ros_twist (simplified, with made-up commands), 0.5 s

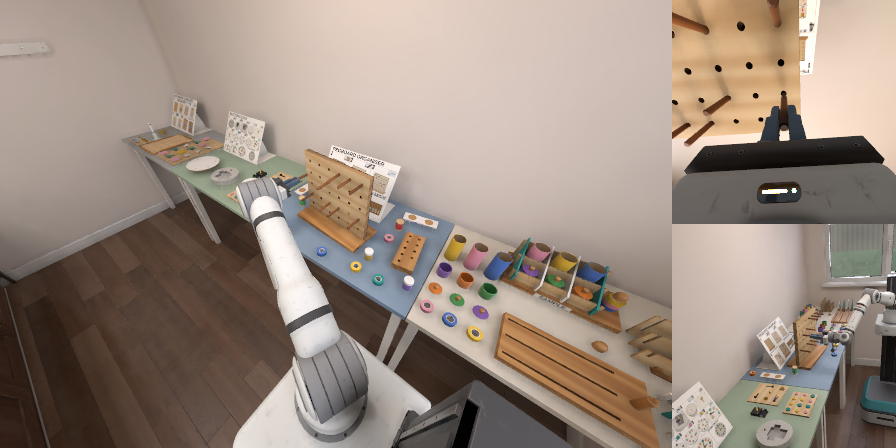R 678 -488 249, -6 -100 0, 100 -6 -1, 11. Base. Head -51 42. Camera -23 85 790, 47 -57 -67, -78 -63 0

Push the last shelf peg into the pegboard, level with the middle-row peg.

twist: {linear: {x: -0.003, y: -0.025, z: 0.000}, angular: {x: 0.01, y: 0.00, z: 0.00}}
gripper: {position: 0.000}
cmd_vel: {linear: {x: 0.000, y: 0.000}, angular: {z: 0.000}}
head: {pan: 0.00, tilt: 0.00}
